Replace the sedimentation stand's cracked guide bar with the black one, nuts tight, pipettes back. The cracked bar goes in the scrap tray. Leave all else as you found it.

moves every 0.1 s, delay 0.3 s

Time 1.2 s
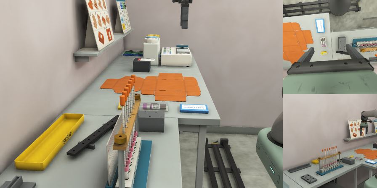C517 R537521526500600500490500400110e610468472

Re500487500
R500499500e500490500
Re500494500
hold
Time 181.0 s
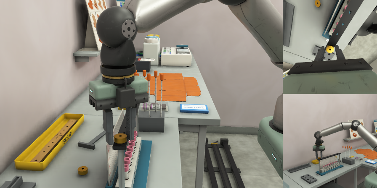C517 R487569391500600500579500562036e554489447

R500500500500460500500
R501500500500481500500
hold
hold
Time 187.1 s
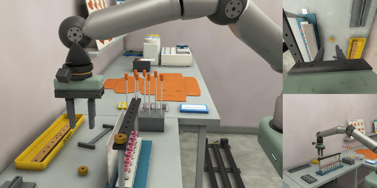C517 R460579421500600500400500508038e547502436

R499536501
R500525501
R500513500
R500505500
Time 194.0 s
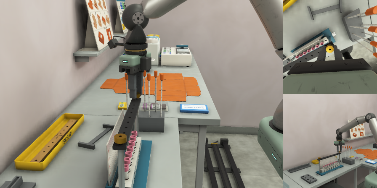C517 R494568464500600500561500579025e575472479

R500501500500553500500
R500501500500553500500
R500501500500553500500
R500501500500553500500
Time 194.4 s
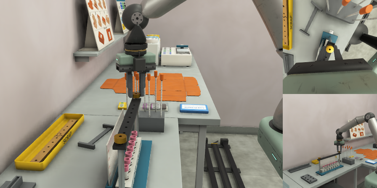C517 R494568464500600500599500512025e575471474

R500501500500553500500
R500501500500553500500
R500501500500553500500
R500501500500553500500
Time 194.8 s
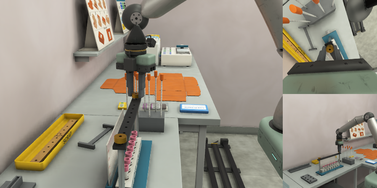C517 R494568464500600500577500436025e575471469

R500501500500553500500
R500500500500553500500
R500500500500553500500
R500500500500552500500
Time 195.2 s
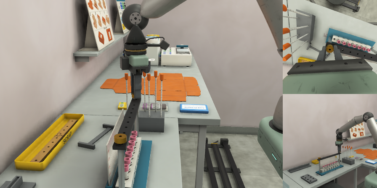C517 R494568464500600500507500400025e575470465

R500500500500553500500
R500500500500553500500
R500500500500553500500
R500500500500553500500
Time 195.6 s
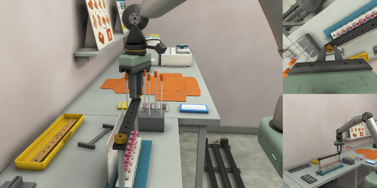C517 R494568464500600500433500426025e576471461

R500500500500552500500
R500500500500552500500
R500500500500553500500
R500500500500553500500
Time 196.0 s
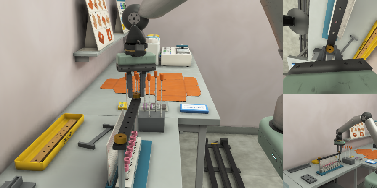C517 R494568464500600500400500496025e575471457

R500500500500553500500
R500500500500549500500
R500500500500530500500
R500500500500511500500
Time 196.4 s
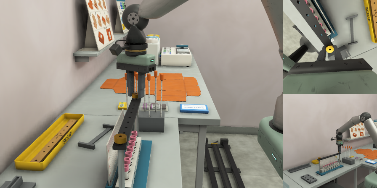C517 R494568464500600500428500570025e575471452

hold
hold
R500500500500500500510
hold
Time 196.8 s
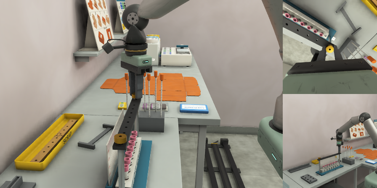C517 R494568464500600500450500587025e575472451

hold
hold
R500500500500496500500
R500500500500477500500
R500500500500458500500
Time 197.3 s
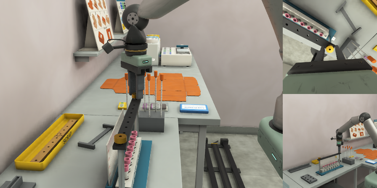C517 R494568464500600500450500587035e575472451

R500500500500449500500
R500500500500447500500
R500500500500447500500
R500500500500448500500
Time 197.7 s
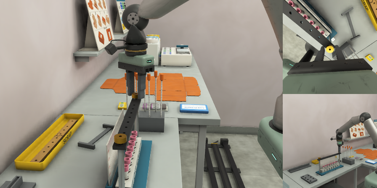C517 R494568464500600500418500558035e575471454

R500500500500448500500
R500500500500447500500
R500500500500447500500
R500500500500447500500
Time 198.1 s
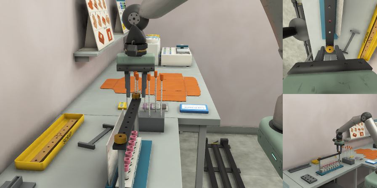C517 R494568464500600500402500481035e576471458

R500500500500447500500
R500500500500447500500
R500500500500447500500
R500500500500448500500
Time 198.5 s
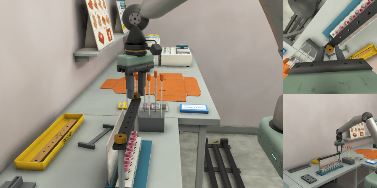C517 R494568464500600500446500416035e576470463

R500500500500448500500
R500500500500447500500
R500500500500447500500
R500500500500447500500
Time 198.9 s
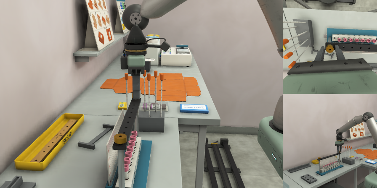C517 R494568464500600500523500403035e576470467

R500500500501448500500
R500501500500448500500
R500501500500447500500
R500500500500447500500
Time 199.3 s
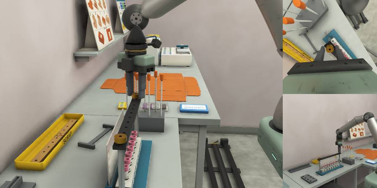C517 R494568464500600500586500449035e575471471

R500500499500447500500
R500500500500447500500
R500500501500448500500
R500500500500451500500
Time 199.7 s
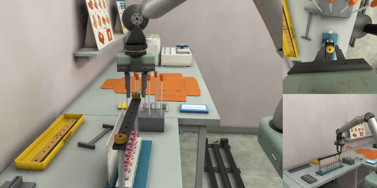C517 R494568464500600500596500527035e575472476

R500500500500469500500
hold
hold
R500500500500500500487
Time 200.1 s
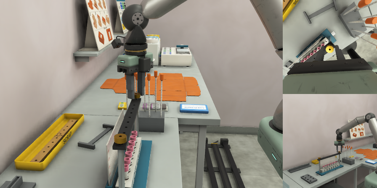C517 R494568464500600500553500585035e575472480

hold
hold
hold
R500500500500504500500
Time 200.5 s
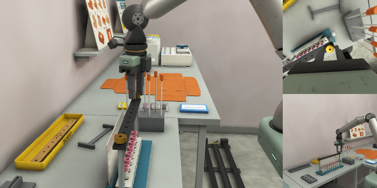C517 R494568464500600500549500587025e575472480

R500500500500523500500
R500500500500542500500
R500500500500551500500
R500500500500553500500
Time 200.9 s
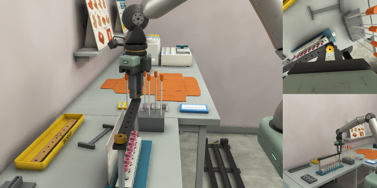C517 R494568464500600500556500583026e575472479

R500500500500553500500
R500500500500553500500
R500500500500553500500
R500500500500553500500
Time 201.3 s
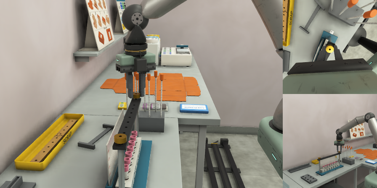C517 R494568464500600500598500521026e575471474

R500500500500552500500
R500500500500552500500
R500500500500553500500
R500500500500553500500
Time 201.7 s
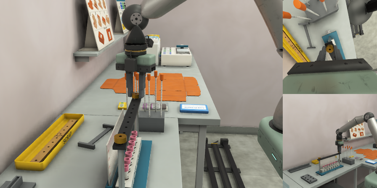C517 R494568464500600500583500444026e575471470

R500500500500553500500
R500500500500553500500
R500500500500553500500
R500500500500553500500
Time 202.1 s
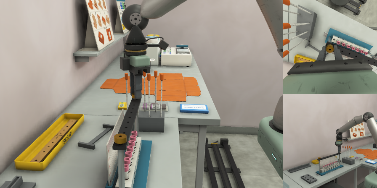C517 R494568464500600500517500402026e575471465

R500500500500552500500
R500500500500552500500
R500500500500553500500
R500500500500553500500
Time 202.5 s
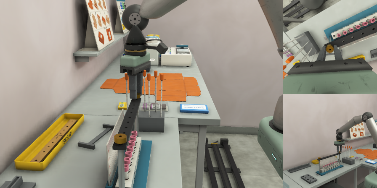C517 R494568464500600500441500419026e575471461

R500500500500553500500
R500500500500553500500
R500500500500553500500
R500500500500553500500
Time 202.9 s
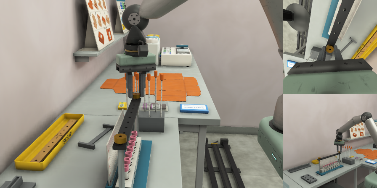C517 R494568464500600500401500487026e575471457

R500500500500553500500
R500500500500549500500
R500500500500530500500
R500500500500510500500
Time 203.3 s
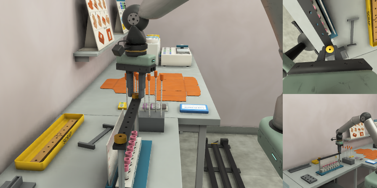C517 R494568464500600500422500562026e575472452

hold
hold
R500500500500500500510
hold
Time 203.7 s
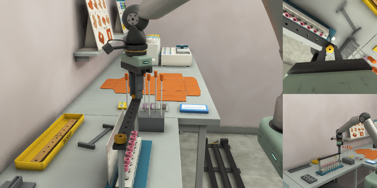C517 R494568464500600500450500587026e575472451

hold
hold
R500500500500496500500
R500500500500477500500
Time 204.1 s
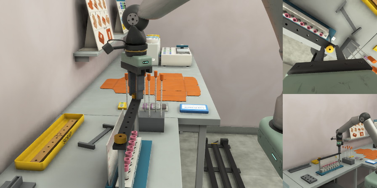C517 R494568464500600500450500587036e575472451

R500500500500458500500
R500500500500449500500
R500500500500448500500
R500500500500447500500
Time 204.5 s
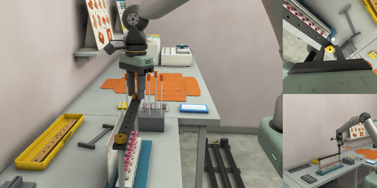C517 R494568464500600500424500565036e575471453

R500500500500447500500
R500500500500447500500
R500500500500447500500
R500500500500447499500
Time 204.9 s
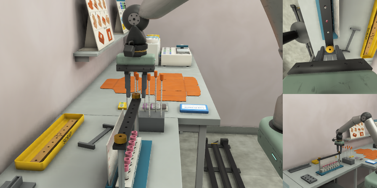C517 R494568464500600500400500491036e576471457

R500500500500448499500
R499500500500448500500
R500500500500447500500
R500500500500447500500
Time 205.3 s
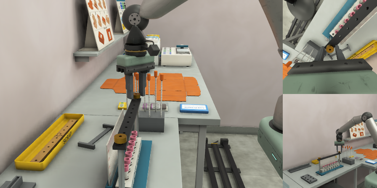C517 R494568464500600500438500422036e575471462

R500500500500447500500
R500500500500447500500
R500500500500448500500
R500500500500448500500
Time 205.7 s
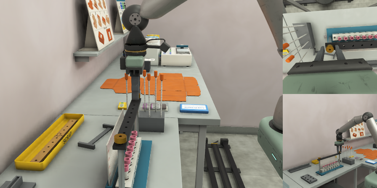C517 R494568464500600500513500401036e575471466

R500500500500447500500
R500500500500447500500
R500500500500447500500
R500500500500447500500
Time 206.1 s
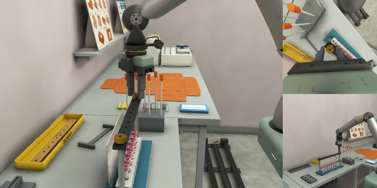C517 R494568464500600500581500441036e575471470

R500500500500447500500
R500500500500447500500
R500501500500448500500
R500501500500448500500
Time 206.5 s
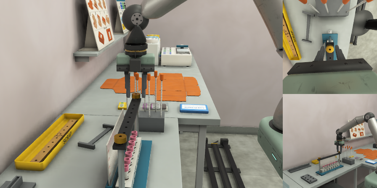C517 R494568464500600500598500518036e575471474

R500500500500451500500
R500499500500469500500
R500500500
R500500500500499500500
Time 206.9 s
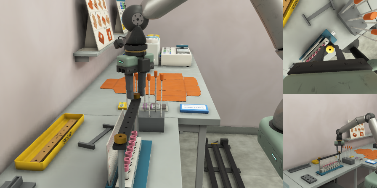C517 R494568464500600500558500582036e575472479

R500500500500500500486
hold
hold
hold
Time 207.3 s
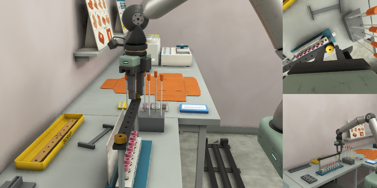C517 R494568464500600500549500587034e575472480

R500500500500504500500
R500500500500523500500
R500500500500543500500
R500500500500551500500
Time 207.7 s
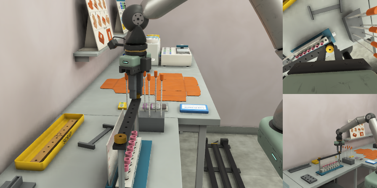C517 R494568464500600500551500586026e575472480

R500500500500552500500
R500500500500552500500
R500500500500553500500
R500500500500553500500
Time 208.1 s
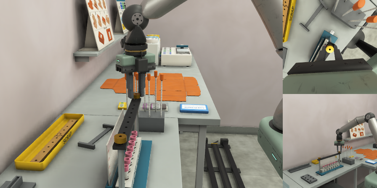C517 R494568464500600500595500531026e575471475

R500500500500553500500
R500500500500553500500
R500500500500553500500
R500500500500552500500
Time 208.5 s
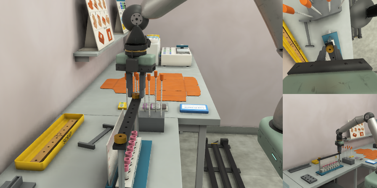C517 R494568464500600500588500453026e575471471

R500500500500552500500
R500500500500553500500
R500500500500553500500
R500500500500553500500
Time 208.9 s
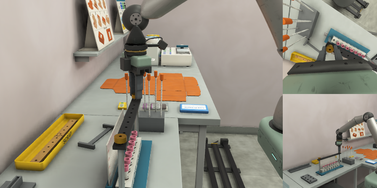C517 R494568464500600500528500404026e575471466

R500500500500553500500
R500500500500553500500
R500500500500553500500
R500500500500553500500
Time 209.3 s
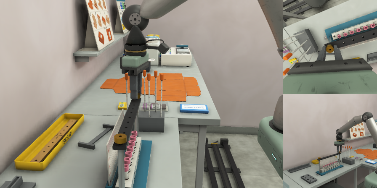C517 R494568464500600500449500414026e575471462

R500500500500553500500
R500500500500553500500
R500500500500553500500
R500500500500552500500
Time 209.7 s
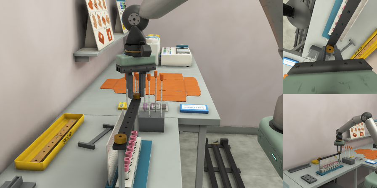C517 R494568464500600500403500477026e575471458

R500500500500552500500
R500500500500553500500
R500500500500549500500
R500500500500531500500
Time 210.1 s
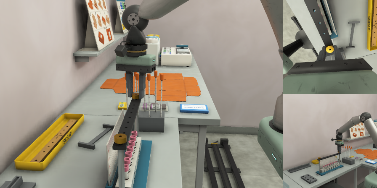C517 R494568464500600500416500554026e575471453

hold
hold
hold
R500500500500500500510
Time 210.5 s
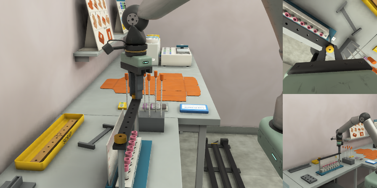C517 R494568464500600500450500587026e575472451

hold
hold
hold
R500500500500488500500
R500500500500466500500
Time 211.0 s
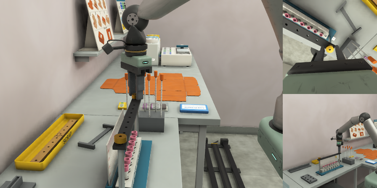C517 R494568464500600500450500587036e575472451

R500500500500452500500
R500500500500448500500
R500500500500447500500
R500500500500447500500
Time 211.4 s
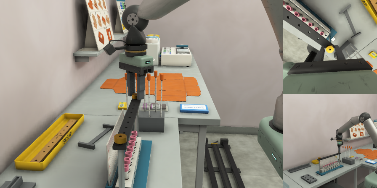C517 R494569464500600500424500565036e575471453

R500500500500447500500
R500500500500447500500
R500500500500448500500
R500500500500448500500
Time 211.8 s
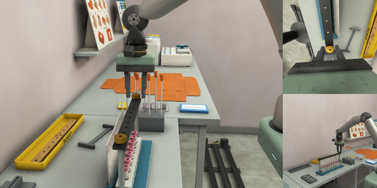C517 R494568464500600500400500490036e575471458

R500500501500447500500
R500500500500447500500
R500500500500448500500
R500500500500448500500
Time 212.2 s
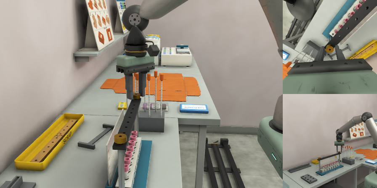C517 R494568464500600500438500422036e575471462

R500500500500447500500
R500500500500447500500
R500500500500447500500
R500500500500447500500
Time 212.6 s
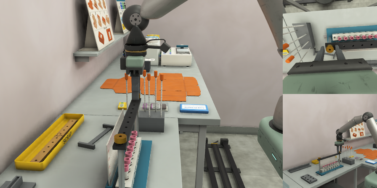C517 R494568464500600500513500401036e575471466

R500500500500448500500
R500500500501448500500
R500500500501447500500
R500500500500447500500
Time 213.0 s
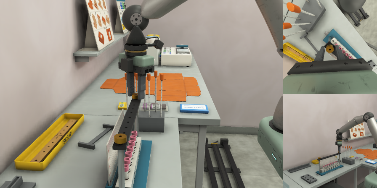C517 R494568464500600500581500441036e575471471

R500500501500448500500
R500501500500447500500
R500501499500447499500
R500500500500448500500
